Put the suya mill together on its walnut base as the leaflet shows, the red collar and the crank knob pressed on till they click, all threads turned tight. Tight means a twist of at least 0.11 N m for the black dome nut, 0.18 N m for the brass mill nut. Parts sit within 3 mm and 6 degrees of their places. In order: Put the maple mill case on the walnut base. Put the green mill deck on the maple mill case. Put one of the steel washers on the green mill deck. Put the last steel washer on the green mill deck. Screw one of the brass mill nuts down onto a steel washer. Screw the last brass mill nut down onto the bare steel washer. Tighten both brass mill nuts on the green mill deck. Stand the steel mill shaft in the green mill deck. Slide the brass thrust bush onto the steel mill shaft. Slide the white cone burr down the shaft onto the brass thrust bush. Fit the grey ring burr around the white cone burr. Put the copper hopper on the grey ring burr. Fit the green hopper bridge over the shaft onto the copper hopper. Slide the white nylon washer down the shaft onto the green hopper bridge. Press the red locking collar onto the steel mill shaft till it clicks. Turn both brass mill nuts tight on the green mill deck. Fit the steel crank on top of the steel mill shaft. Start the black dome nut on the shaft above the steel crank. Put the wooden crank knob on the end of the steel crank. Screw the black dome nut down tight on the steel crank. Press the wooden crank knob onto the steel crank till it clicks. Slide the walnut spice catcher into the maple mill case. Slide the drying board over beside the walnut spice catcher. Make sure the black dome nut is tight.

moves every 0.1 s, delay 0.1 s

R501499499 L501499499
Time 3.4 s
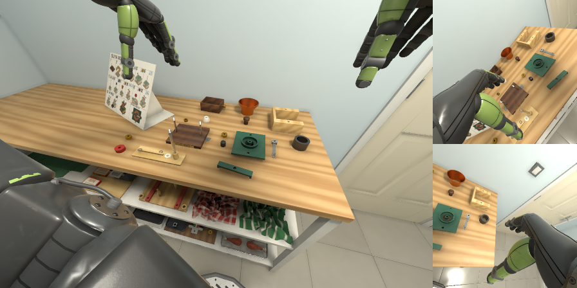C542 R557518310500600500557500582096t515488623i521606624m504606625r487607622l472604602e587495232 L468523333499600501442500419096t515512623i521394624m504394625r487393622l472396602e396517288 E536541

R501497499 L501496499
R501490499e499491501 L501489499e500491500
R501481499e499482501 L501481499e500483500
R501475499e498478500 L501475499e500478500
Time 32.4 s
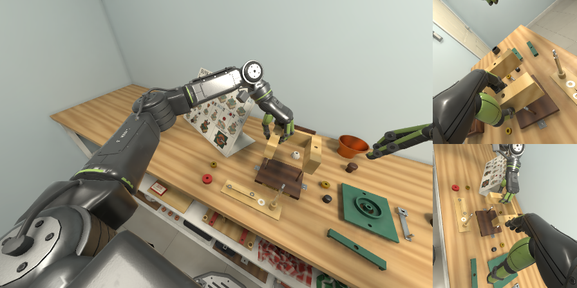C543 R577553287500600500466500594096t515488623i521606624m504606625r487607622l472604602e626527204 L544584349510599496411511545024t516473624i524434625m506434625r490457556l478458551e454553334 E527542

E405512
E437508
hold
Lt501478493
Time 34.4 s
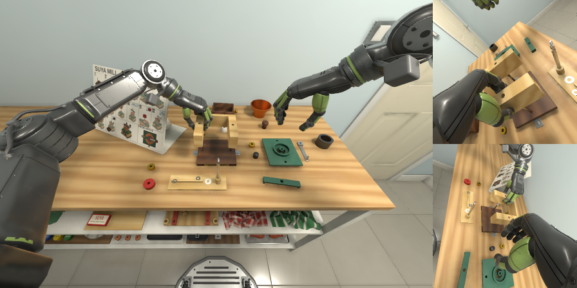C546 R549561324500600500414500550039t516521624i521574625m504575625r488576622l472578609e624534265 L485590356511599501401511500024t515473624i524434625m506434625r490457556l478458551e410556301 E500546

R504506504501496500500t499497500i500502500m500500501
R503505503501496500500m500504501
R503504503500497500500t499483504i500510502
R503503503500497500500
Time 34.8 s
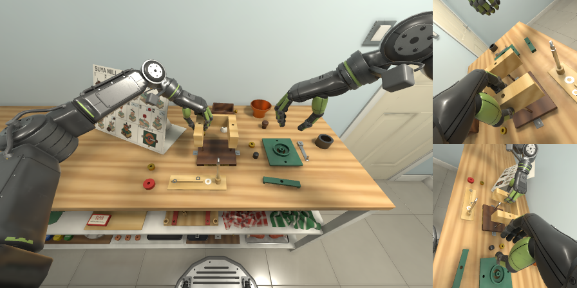C546 R551564327500600500411500545036t515523623i521573625m504574625r488575622l472577609e624535266 L485590356511599501401511500024t515473624i524434625m506434625r490457556l478458551e410556302 E500546

R502502503500497499500
R501502502
R500501500500499500500
hold
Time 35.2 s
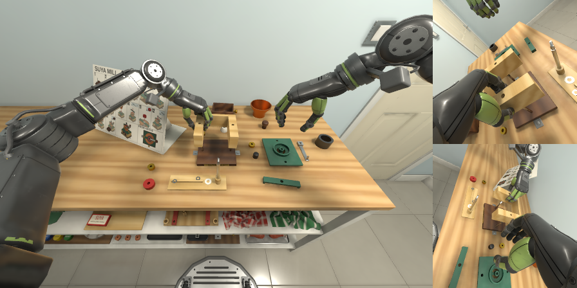C546 R552566328500600500409500542040t515519624i521574625m504575625r488575622l472577609e624536267 L485590356511599501401511500024t515473624i524434625m506434625r490457556l478458551e410556301 E500546

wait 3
R499498498
R498498498 Lt503478493i498514495
R498498498
hold
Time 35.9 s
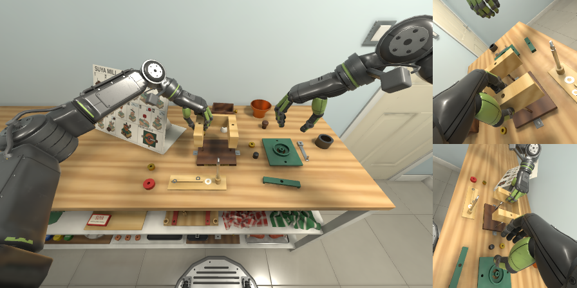C546 R552566328500600500409500542040t515519624i521574625m504575625r488575622l472577609e624536267 L485590356511599501401511500024t515473624i524434625m506434625r490457556l478458551e410556301 E500546

hold
hold
L500500498501500498500
L500502499502500496500
L500503499502500495500
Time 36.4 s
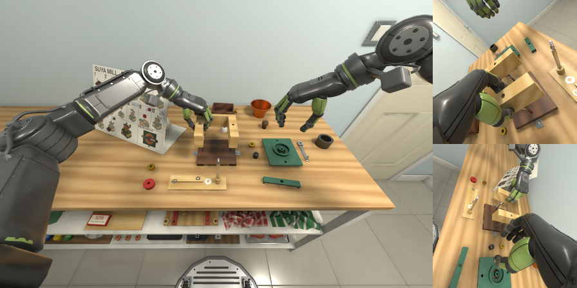C546 R552566328500600500409500542040t515519624i521574625m504575625r488575622l472577609e624536267 L485591356512599502401512500024t515473624i523434625m506434625r490457556l478458551e409557301 E500546

L500504499
L499504499
L499504499
L499504498
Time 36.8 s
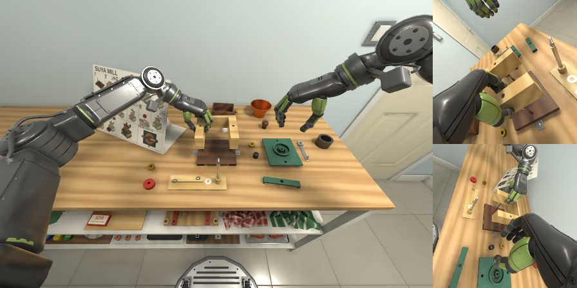C546 R552566328500600500409500542040t515519624i521574625m504575625r488575622l472577609e624536267 L485593356515599503401515501024t515473624i523434625m506434625r490457556l478458551e408559301 E500546

L499504498
L499503499
L500503499
L500503498
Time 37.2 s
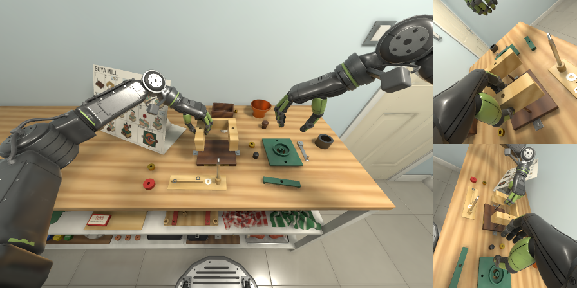C546 R552566328500600500409500542040t515519624i521574625m504575625r488575622l472577609e624536267 L485596356515599503401515501024t515473624i523434625m506434625r490457556l478458551e408561300 E500546

L499504498
L499504499
L499504499
L499498499
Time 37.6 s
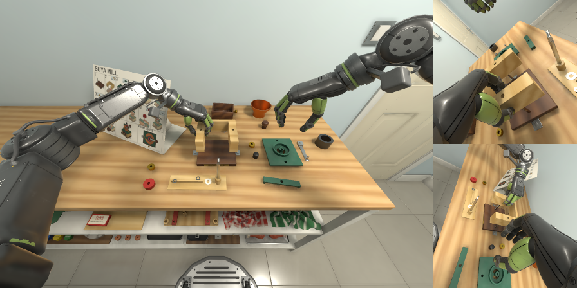C546 R552566328500600500409500542040t515519624i521574625m504575625r488575622l472577609e624536267 L485598356515599503401515501024t515473624i523434625m506434625r490457556l478458551e408562300 E500546

hold
hold
hold
hold
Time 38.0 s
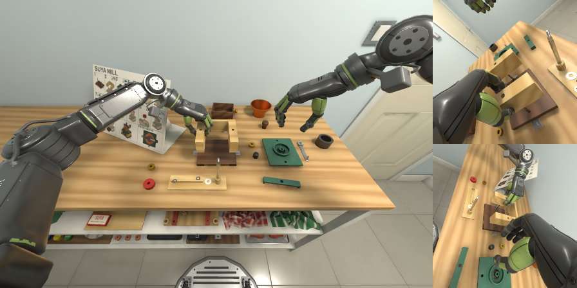C546 R552566328500600500409500542040t515519624i521574625m504575625r488575622l472577609e624536267 L485597356515599503401515501024t515473624i523434625m506434625r490457556l478458551e408562300 E500546

hold
L499499499
L500499499
L500499500
hold
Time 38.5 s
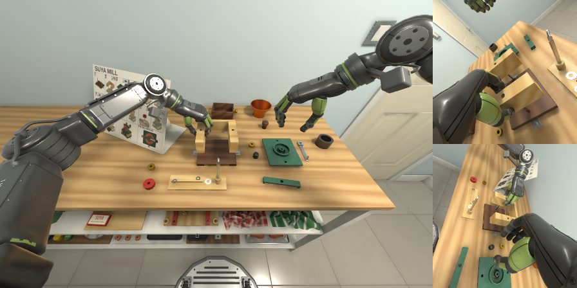C546 R552566328500600500409500542040t515519624i521574625m504575625r488575622l472577609e624536267 L485598356515599503401515500024t515473624i523434625m506434625r490457556l478458551e408562300 E500546

L499498499
L498498499
L497498498
hold
L499498497
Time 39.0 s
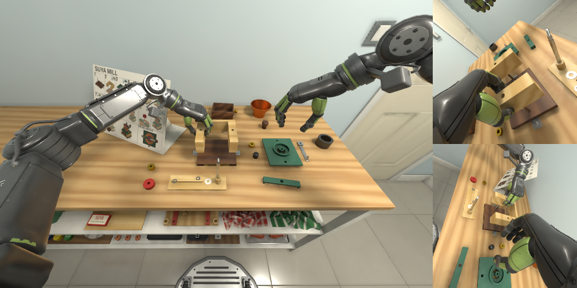C546 R552566328500600500409500542040t515519624i521574625m504575625r488575622l472577609e624536267 L485598356515599503401515501024t515473624i523434625m506434625r490457556l478458551e408562300 E500546

hold
L500498498
L501498498
L502498499
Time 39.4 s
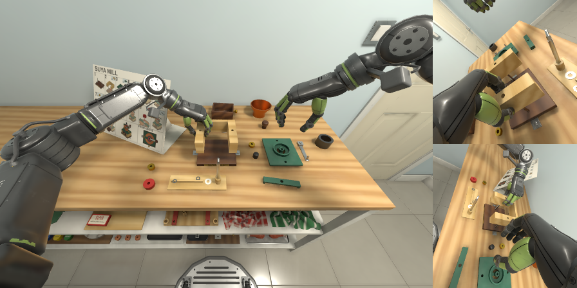C546 R552566328500600500409500542040t515519624i521574625m504575625r488575622l472577609e624536267 L485598356515599503401515500024t515473624i523434625m506434625r490457556l478458551e408562300 E500546

hold
L499498500
hold
hold
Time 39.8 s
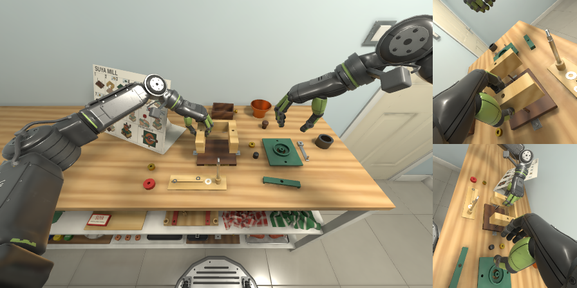C546 R552566328500600500409500542040t515519624i521574625m504575625r488575622l472577609e624536267 L486598356515599503401515501024t515473624i523435625m506434625r490457556l478458551e408562300 E500546

hold
L499499498
L498501498
L498503499
L499503499
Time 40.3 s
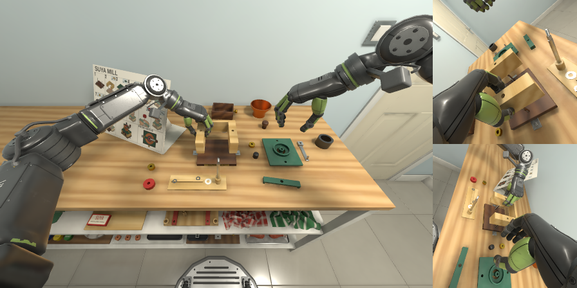C546 R552566328500600500409500542040t515519624i521574625m504575625r488575622l472577609e624536267 L485599356515599503401515501024t515473624i523435625m506434625r490457556l478458551e408563300 E500546

hold
L500500498
hold
L499498499
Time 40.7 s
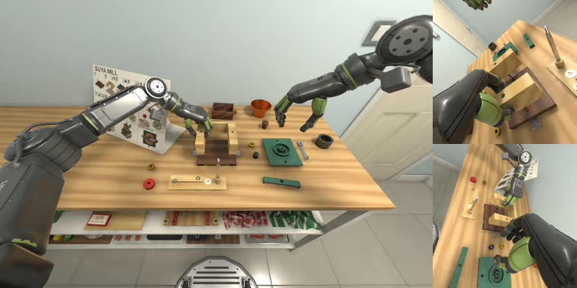C546 R552566328500600500409500542040t515519624i521574625m504575625r488575622l472577609e624536267 L485600356515599503401515501024t515473624i523435625m506434625r490457556l478458551e408564300 E500546

hold
L499505499
L499515499
L499521499
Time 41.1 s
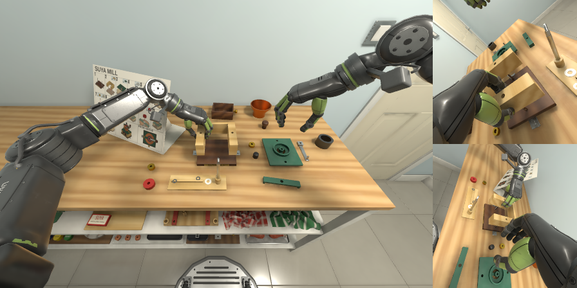C546 R552566328500600500409500542040t515519624i521574625m504575625r488575622l472577609e624536267 L485602356515599503401515501024t515473624i523435625m506434625r490457556l478458551e408564300 E500546

L499522498
L499519498
L499513499
L500506499e501501500
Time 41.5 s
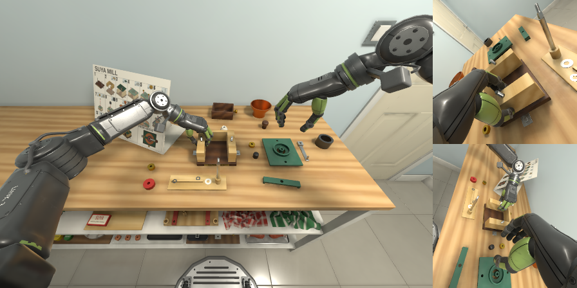C546 R552566328500600500409500542040t515519624i521574625m504575625r488575622l472577609e624536267 L485612356515599503401515500024t515473624i523435625m506434625r490457556l478458551e408570299 E500546

hold
L499500498
hold
L499501499500500500500t501480495i499513496m500510496
Lt501491498i499506498m500505498
Lt500501500i500499500m500499500
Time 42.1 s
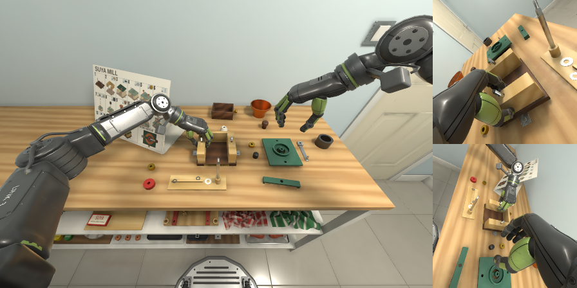C546 R552566328500600500409500542040t515519624i521574625m504575625r488575622l472577609e624536267 L485613356515599503401515500024t515473624i524434625m506434625r490457556l478458551e408570299 E500546

Lt500502500i500497500m500497500
Lt500504500i500496500m500496500
L499499499t500509500i500491500m500490500r500501502l500501502
Lt500508500m500492500r500502506l500501503
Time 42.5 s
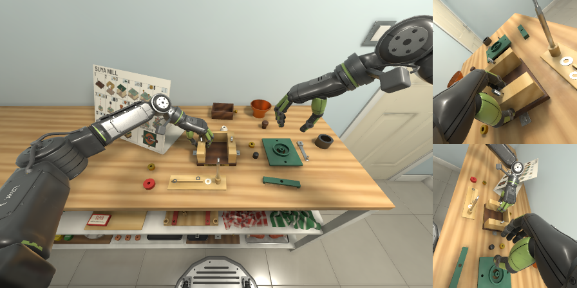C546 R552566328500600500409500542040t515519624i521574625m504575625r488575622l472577609e624536267 L485614356515599503401515501030t515476624i524431625m507431625r490457556l478458551e409570299 E500546

Lt500505500r500501504l501503504
Lt500501500i500499500m500499500r500503504l501501505
Lr500502504
L499499499l500500503
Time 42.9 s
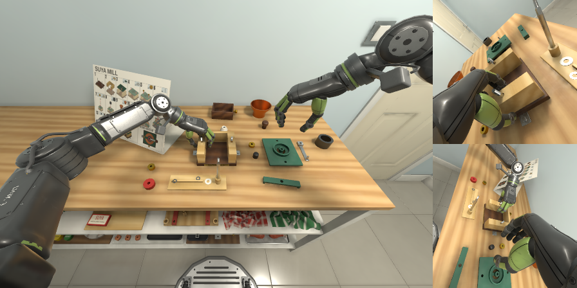C546 R552566328500600500409500542040t515519624i521574625m504575625r488575622l472577609e624536267 L485613356516599503401516500045t515483624i524424625m507423626r490459561l479461556e408570299 E500546

Lr500500502
Lr500500502l500500501
Lr500499501
Lr500499501
hold
Rt500498500i500503500
Rt500490501i501512502m500507501r500491496l501497500
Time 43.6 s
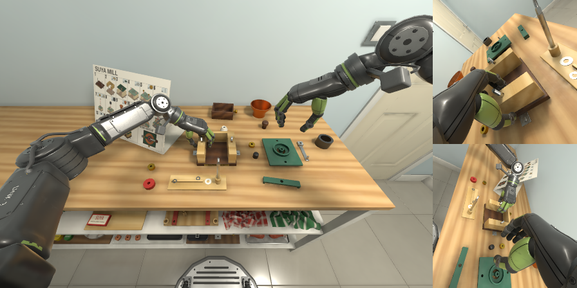C546 R552566328500600500409500542040t515519624i521574625m504575625r488575622l472577609e624536267 L485613356516599503401516500044t515483624i524424625m507423626r490460566l479461559e408570299 E500546

Rt500479501i502519502m501518502r501473482l503481495
Rt500474499i502525499m502526501r502467462l506466478
Rt500479497i502519497m502523499r502479456l505467457
Rm501514498r501492469l502485461
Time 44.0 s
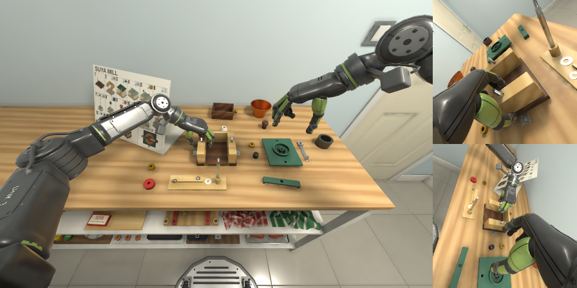C546 R552566328500600500409500542080t515499625i523595627m505592627r489547601l476555601e624536267 L485613356516599503401516500044t515483624i524424625m507423626r490460566l479461559e408570299 E500546

Rl500498476
Rr500500497l501500495
Rr500501495l501500497
Rr500500498
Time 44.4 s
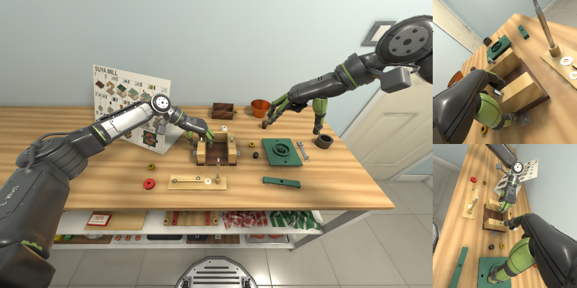C546 R552566328500600500409500542096t515488623i524605624m506606625r490539570l478539562e624536267 L485613356516599503401516500044t515483624i524424625m507423626r490460566l479461559e408570299 E500546

Rr500500498l500500498
R500501500500499500500t500509502i500495501m500495500r500500499l500500499 L499496499
R504509507500496500500 L499483499
R509519514500493500500i500494500m500495500 L499468499500499500500
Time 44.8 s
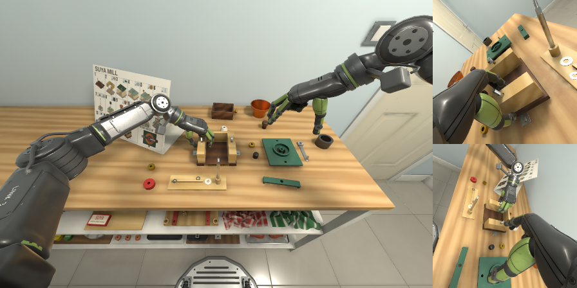C546 R552566328500600500409500541096t515490623i524604625m506605625r490540567l479539560e624536267 L485613356516599503401516501044t515483624i524424625m507423626r490460566l479461559e408570299 E500546

R513528520500490500500t500503500i500495500m500495500 L497458498500497501500
R516533524500487500500t499500500i499500500m500499500 L493455494500495502500e490474498
R517534525501486500500t500512501i500495501m500494500r500501498l500500499 L483460486499492503500
R516534525501487499500t500501500i500499500m500499500r500501500l501500500 L472468478499490503500
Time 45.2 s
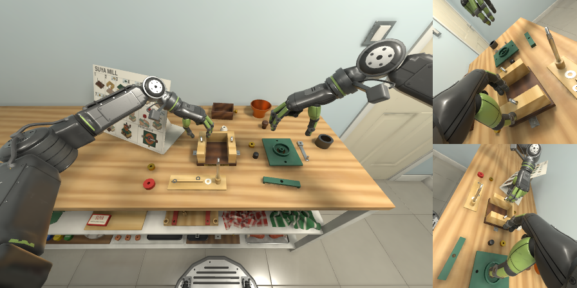C546 R558578337500600499404500527086t515497624i524598625m506599625r490540567l479539560e622541272 L484597355514599504401514496044t515483624i524424625m507423626r490460566l479461559e405561299 E500546

R515533525501487499500t501510501i500494501m500495500r500501499l500500499e486511523 L466471474499489503500
R514532523501487500500t500494499i500502499m501500500r500500501l500500501e484510524 L464470473499489503500
R512526518500489500500 L464470473498489503500
R509521513500491499500i500503499m500501500 L466471474498490504500
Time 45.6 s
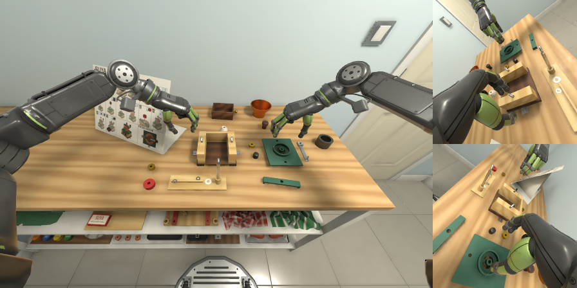C546 R565593349499600500400499507076t515504625i523594626m506595625r490541566l478539559e617547281 L470583345509600504402509480044t515483624i524424625m507423626r490460566l479461559e391553288 E500546

R506519509501495499500 L469472475498490504500
R504521506 L471475477498491503500
R503519502 L475478480498493502500
R501515500 L480481484498494502500
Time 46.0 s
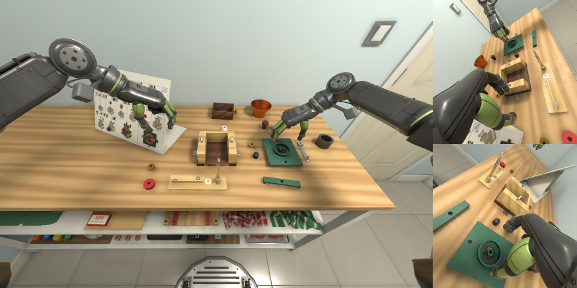C546 R568603353500600500400500499084t515497624i523596625m506596625r490540567l478539560e613551286 L456572334503600503406504465044t515483624i524424625m507423626r490460566l479461559e381548277 E500546

R500507499 L484485488499495502500
L488489490499496501500
R500499499 L493494494
hold
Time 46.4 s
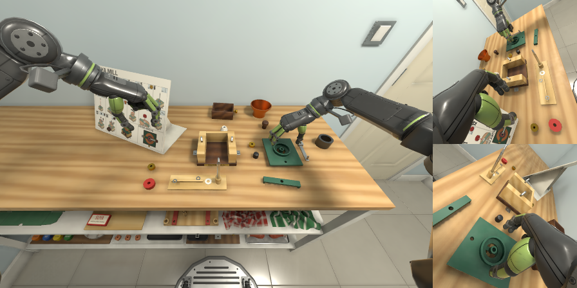C546 R569607354500600500400500499084t515497624i523596625m506596625r490540567l478539560e613553286 L449565329501600501410501457044t515483624i524424625m507423626r490460566l479461559e378546271 E500546

L500499499
hold
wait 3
L501499498
hold
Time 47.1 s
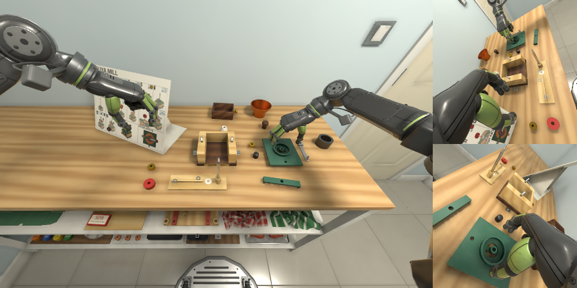C546 R569607354500600500400500499084t515497624i523596625m506596625r490540567l478539560e613553286 L448565328501600500410501457044t515483624i524424625m507423626r490460566l479461559e377546270 E500546

hold
hold
R500512500
R500524500500499501500t500502500i500498500
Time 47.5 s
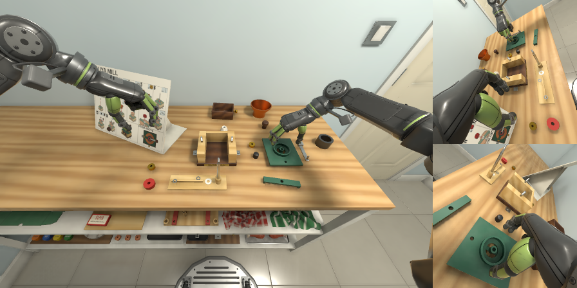C546 R569608354500600500400500499084t515497624i523596625m506596625r490540567l478539560e613553286 L448565328501600500410501457044t515483624i524424625m507423626r490460566l479461559e378546270 E500546

R500524500t500507501i500496501m500497500r500500499l501500499e496508504
R500517499500500500500t500504500i500496500
R500508499t500508501i500495501m500496500r500500499
Rt500499500i500501500m500499500
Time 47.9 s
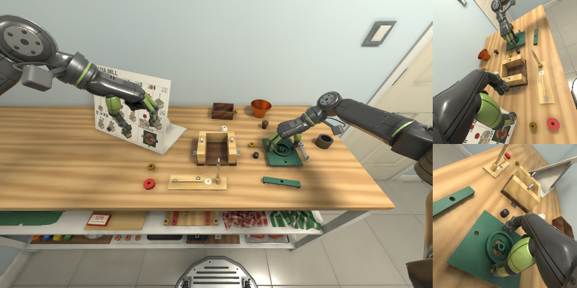C546 R569618354500600499400500499075t515502625i523592625m506593625r490540566l479539559e612557287 L448565328501600500410501457044t515483624i524424625m507423626r490460566l479461559e377546270 E500546

Ri500501500
Rt500501499i500497499m500495500
Rt500502500i500497500r500500501l500500501
Rt500503500i500496500m500495500
Rt500504500i500495500m500495500
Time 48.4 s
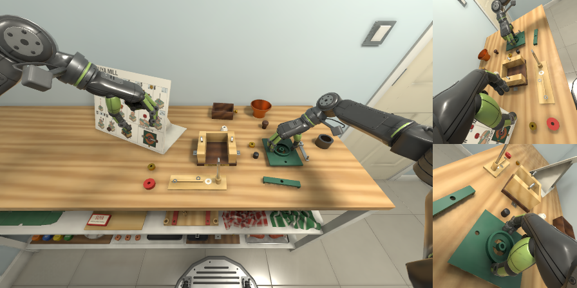C546 R569618354500600500400500499070t515504625i523589625m506589625r490540566l479539559e612557287 L448565328501600500410501457044t515483624i524424625m507423626r490460566l479461559e377546270 E500546

Rt500503500m500495500 L500499499
Rt500498500i500495500m501500500
Rt500507500i500497500m500497499r500500499l500500499
Rt501516499i500494500m500493499r500500497l500500497
Rt501524498i499491499m499489498l501500497
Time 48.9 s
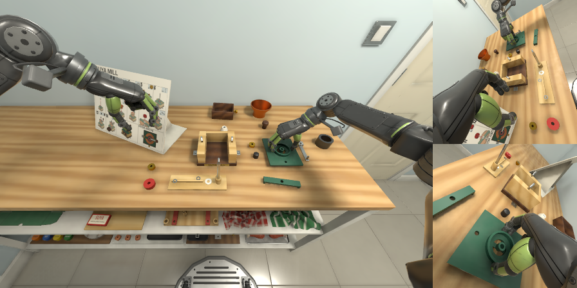C546 R569618354500600500400500499065t515505625i524585625m506586625r490540566l479539559e612557287 L448565328501600500410501457044t515483624i524424625m507423626r490460566l479461559e378546270 E500546

Ri499490500r500500497
Rt501523498i499488499m500487498r500500497l501501497
Rr500500497
Rr500500497l500500498
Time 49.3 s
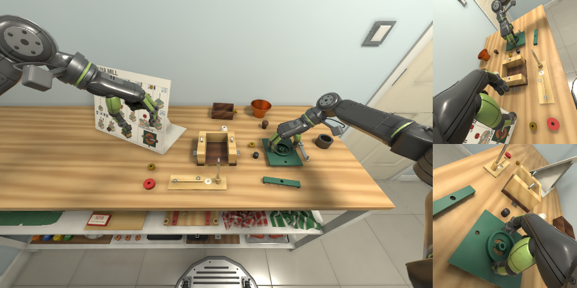C546 R569618354500600500400500499063t515507625i524585625m506585625r490540562l479540555e612557287 L448565328501600500410501457044t515483624i524424625m507423626r490460566l479461559e377546270 E500546

Rt502523498r500500497l500500498
hold
Rr500501497l500501498
hold
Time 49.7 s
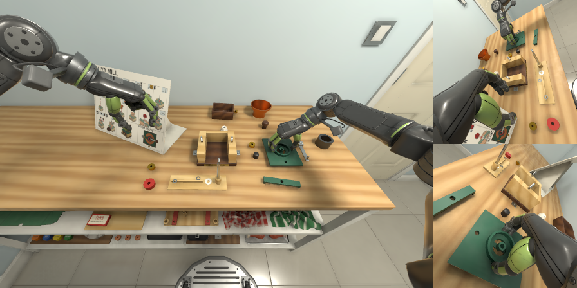C546 R569618354500600500400500499063t515507625i524585625m506585625r490540559l479540553e612557287 L448565328501600500410501457044t515483624i524424625m507423626r490460566l479461559e378546270 E500546

hold
R497483499r500501499l500501499
R493470499500501500500
R488470499500507500500
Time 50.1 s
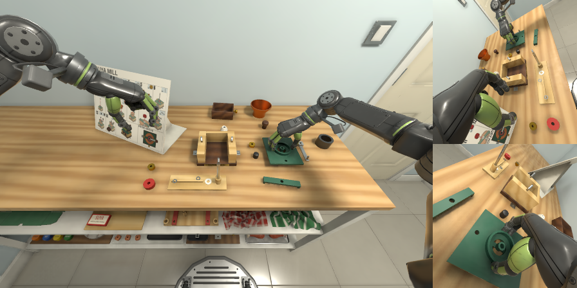C546 R568614354500600500400500499063t515507625i524585625m506584625r490541557l478541551e612556287 L448565328501600500410501457044t515483624i524424625m507423626r490460566l479461559e377546270 E500546

R485477498500514500500r499501499
R480479499500518500500
R474479500500519501500e503485495
R471480499501520501500 Le500496499
